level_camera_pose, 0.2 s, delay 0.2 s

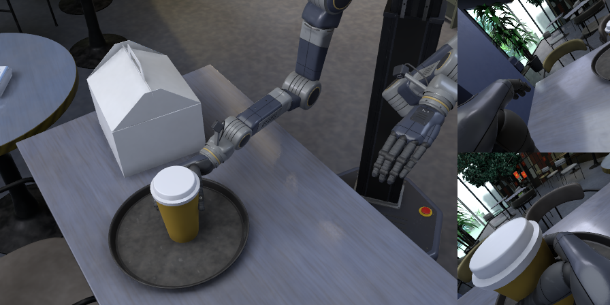R -172 938 820, -12 34 -93, -99 0 13, 90, tips 15 -8 124, 21 98 124, 4 97 125, -13 94 121, -28 89 109. L 295 786 768, -26 92 -28, 63 39 68, 96, tips 15 21 118, 21 -115 119, 4 -115 120, -13 -116 116, -28 -111 97. Camera 1044, -4 69 73, 100 6 0
R457734455488534407401500513090t500500500i500500500m500500500r500500500l500500500 L574697442474592472563539568096t500500500i500500500m500500500r500500500l500500500

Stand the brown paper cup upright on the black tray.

R457735455488534407401500513075t500521503i500486501m500490500r500497500 Lr500501500l500499499
